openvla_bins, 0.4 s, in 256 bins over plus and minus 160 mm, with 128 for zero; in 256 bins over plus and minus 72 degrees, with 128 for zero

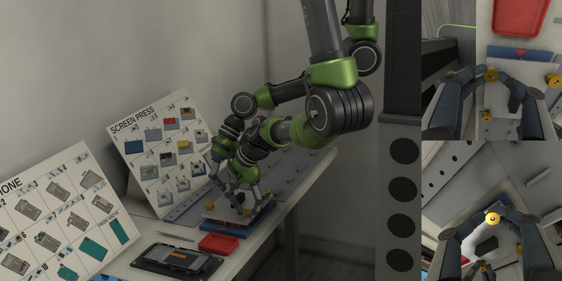R 52 128 1706, 8 93 36, 87 -24 42, 16, tips 0 -18 144, 12 12 146, -12 17 145. L 95 184 1551, 9 93 35, -87 -9 48, 17, tips 0 18 145, 12 -17 146, -12 -15 146. Base. Camera 1599, -8 -93 -36

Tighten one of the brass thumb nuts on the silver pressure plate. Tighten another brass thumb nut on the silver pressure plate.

128 128 128 128 128 128 55 128 121 129 128 136 129 128 136 130 128 128 128 128 128 128 57 128 136 129 128 121 129 128 120 129 128 128 128
